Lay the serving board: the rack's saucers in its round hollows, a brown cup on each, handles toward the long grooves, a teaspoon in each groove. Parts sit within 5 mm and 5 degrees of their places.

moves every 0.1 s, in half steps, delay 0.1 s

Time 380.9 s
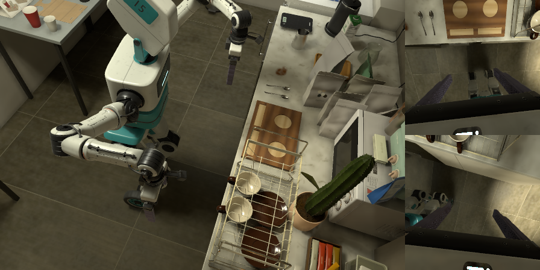C555 R474754353500600500479500402128e406703380 L546739498500600500479500402128e512684564

hold
L500500502
L505504511500496500500
L514512531502490498500e505508526
L520520550502484496500e509516543
L524528566501478494500e511522557
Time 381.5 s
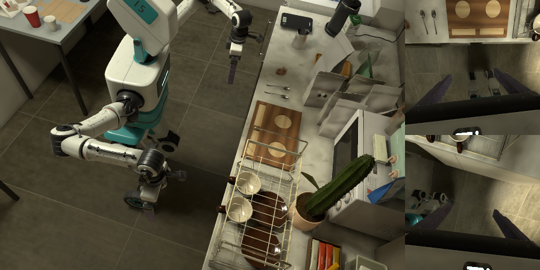C555 R474754353500600500479500402128e406703380 L547740501501600501483501402128e513685566

L528534577503474494500e510530569
L529540587503470492500e507538578
L528546595503466490500e500544587
L524550598501464488500e495550589
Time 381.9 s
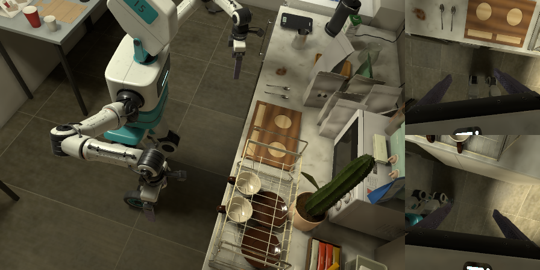C555 R474754353500600500479500402128e406703380 L553748518506600503502502400128e515692582

L518550597500466486500e491556588
L513550591500466484500e484558583
L510548581498466484500e479556575
L505542570496470484500e476554565
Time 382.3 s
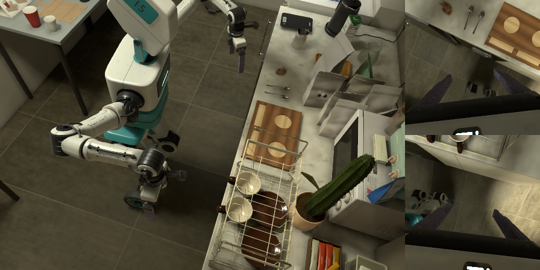C555 R474754353500600500479500402128e406703380 L558759539516599505529500404128e512704601

L501536560496474486500e475550555
L498530549497478488500
L498522534497484492500
L498514520500490496500
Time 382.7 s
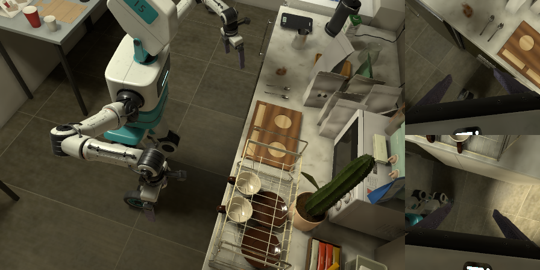C555 R474754353500600500479500402128e406703380 L558767553525597506548493413128e507715614

L499506510500494498500
hold
L500500500
hold
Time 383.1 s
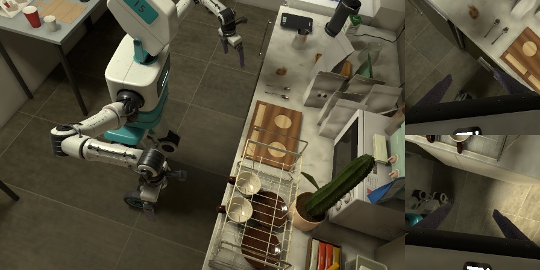C555 R474754353500600500479500402128e406703380 L558769555527596506552491415128e505717617

hold
B497500501
B489500503
B476500505
B464500508
B454499511
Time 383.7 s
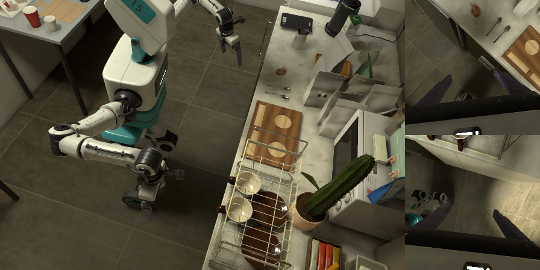C555 R471755354499600500480500402128e402703380 L553770557527596507553491416128e499717618

B446499513
B441499514
B438499515
B437499515
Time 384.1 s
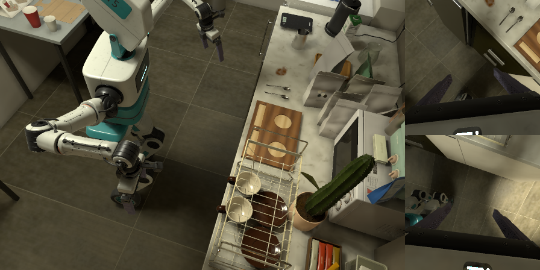C555 R453754360500600500484500401128e384703383 L528769566527596508556491418128e472717625

B440500515
B445500513
B452499511
B461499509
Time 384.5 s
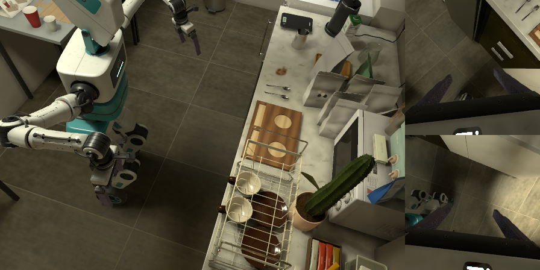C555 R433754366500600500488500401128e363703386 L498769575527596509560490420128e440717632

B473500507
B485500504
B496500503
B503500509
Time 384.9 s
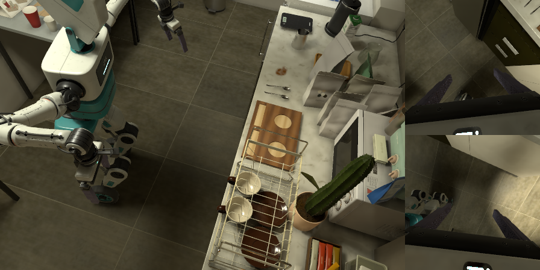C555 R423754368500600500490500400128e353703387 L483769579527596509562490422128e424717634

B506500521
R502500502 L500502502 B508500533
L498500502 B511501544
R502500502 B513501553
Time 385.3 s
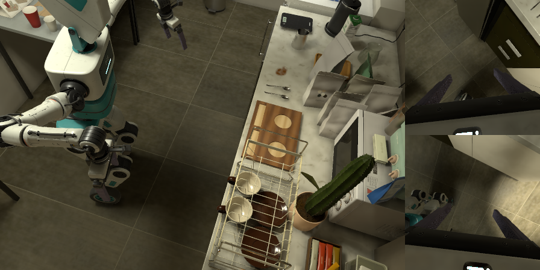C555 R434754372500600500496500400128e362703386 L482769586526596511566491426128e419717637

L500500502 B515501561
B517501568
R502500500 B519501572
B519501575
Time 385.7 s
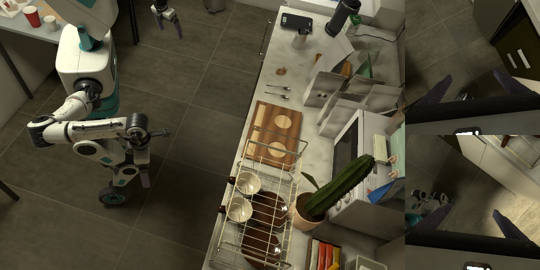C555 R466754386500600500515500401128e393703387 L473769605523596515579491439128e401717644

B519501575
B519502574
B518502570
B516501565
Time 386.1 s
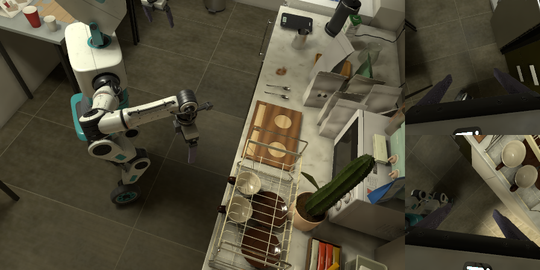C555 R501754412500600500537500407128e430703396 L457769627519596520591490459128e379717648

B514500557
R498500498 B513500549
B510501539
B507501527
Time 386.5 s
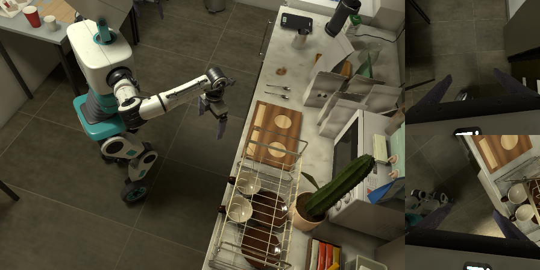C555 R523754437500600500553500415128e456703409 L441769641515596523597490476128e360717648

R498498498 L500500500 B504500515
R497500494 L502500498 B502500504
B503500494
B507500484
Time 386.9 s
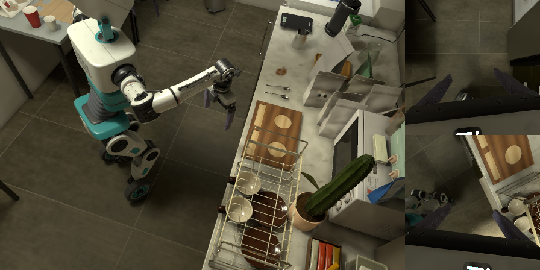C555 R529754446500600500558500418128e463703414 L436769645514596524598491481128e355717647

B512499475
L504500500 B517499467
B521499460
R500500498 B525499452
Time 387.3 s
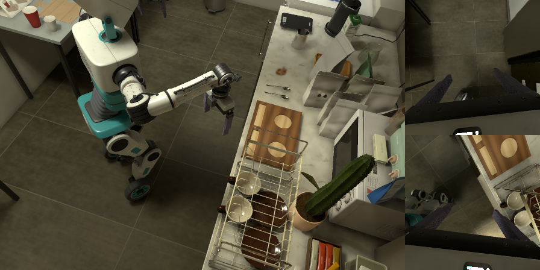C555 R527754439500600500552500415128e459703412 L450769644516596523596491474128e369717652

B528499445
L502500500 B531499438
B533498433
B535497429
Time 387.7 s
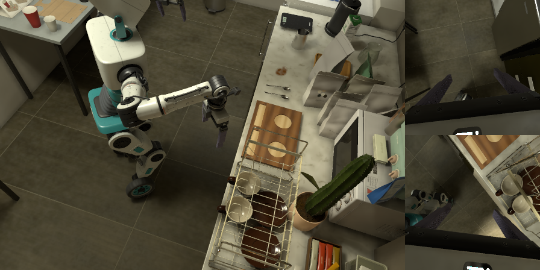C555 R522754424500600500537500407128e451704408 L480769639519596520591491459128e402717661

L502500498 B537497425
B539497422
B540497421
B540497420
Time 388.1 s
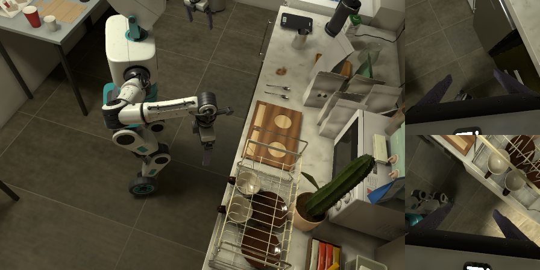C555 R512754404500600500515500401128e438704406 L520769623523596515579491439128e450717663

R498500498 B539497420
B539497422
B538498424
B536498427
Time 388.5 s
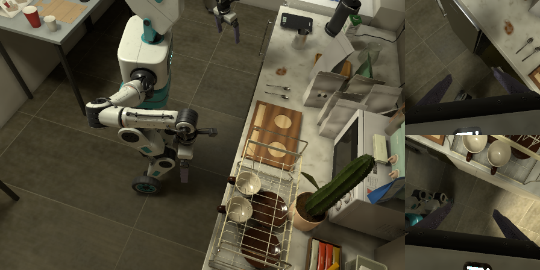C555 R496754387500600500490500401128e425704407 L558769598526596509561491422128e499717653

B534498432
R500500500 B532498437
B529498443
L498500502 B525498449
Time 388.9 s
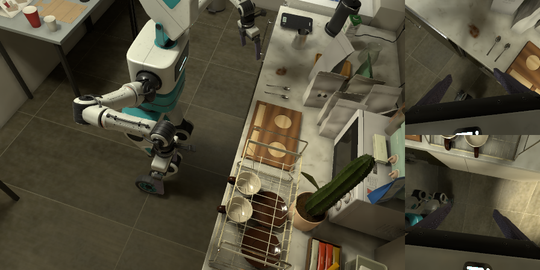C555 R479754376500600500469500405128e414704410 L585769568528596504543491410128e539717635

B521499456
B517500464
R500500502 B513500473
R502500502 L500500502 B509500482
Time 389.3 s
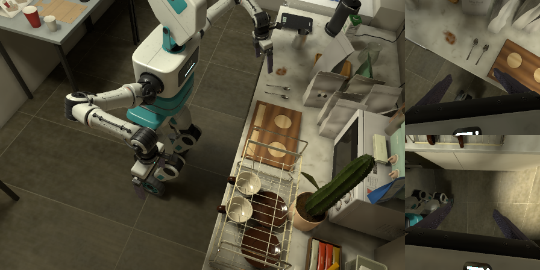C555 R467754371500600500456500410128e407704414 L598769547528596500530491405128e562717619

B505500491
R502500500
L500500502
hold
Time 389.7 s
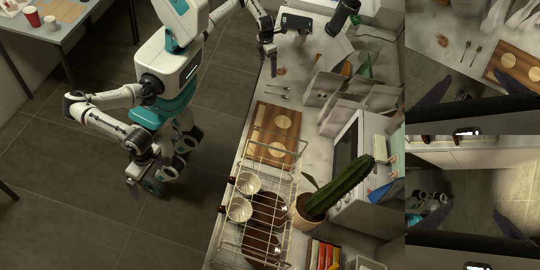C555 R464754370500600500453500412128e406703414 L601769541528596499527491404128e567717615

hold
hold
hold
R502500496502506496500
R503502488501516488500
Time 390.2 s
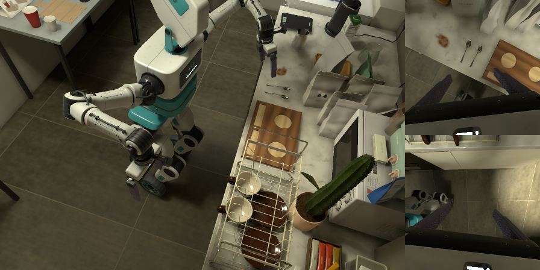C555 R464754370500600500453500412128e406703414 L601769541528596498527491404128e567717615

R505506477502528480500
R506508469505538473500
R509508461508548467500
R512508452512556462500e473546497
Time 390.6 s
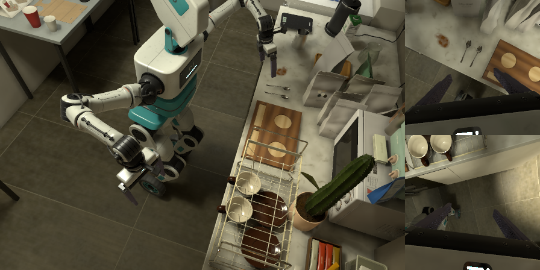C555 R466756364518598501434513426128e403707415 L601769541528596498527491404128e567717615

R511508444515560460500e475552495
R513508438519564457500e477550497
R512506432521566455500e479552496
R512506430525564455500e485552494
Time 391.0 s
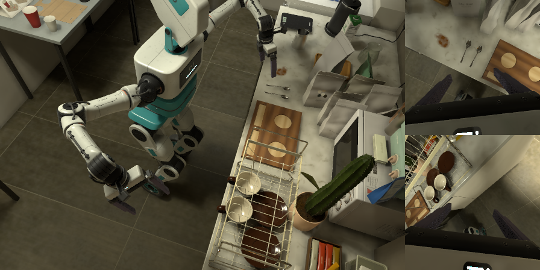C555 R469757351548588498417545467128e398718414 L601769541528596498527491404128e567717615

R509508428527560458500e491550493
R508508431527554460500e497548488
R506506435526548465500e501542488
R505506443524542469500e501534492
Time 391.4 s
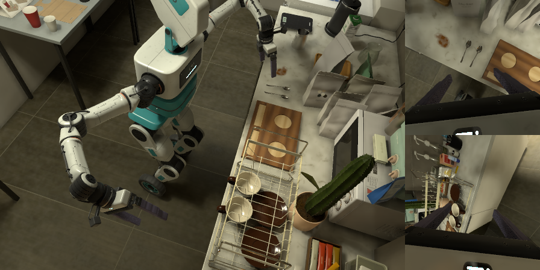C555 R471759336571570488432572515128e396729412 L601769541528596498527491404128e567717615

R504504453521534475500e502526496
R502504464516526482500e502520496
R503502475510518487500e502514496
R503502488
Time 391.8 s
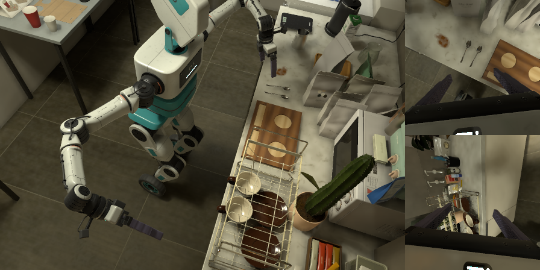C555 R472760326578559480452578540128e396735410 L601769541528596498527491404128e567717615

R500502496500502500500
hold
R498500500500500500500
hold
R510504503498500500460 L502504504500504500460
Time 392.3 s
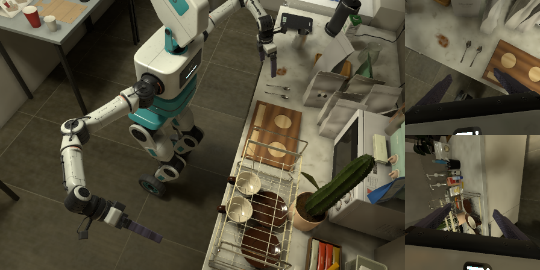C555 R472760325579558479454578542128e396736410 L601769541528596498527491404128e567717615

R535518508496498500460 L510510513502512502460
R562530513494498499460 L517518524504520503460
R582542514492496497500 L526524531504528503500
R593546517492496497460 L528528535506532503500
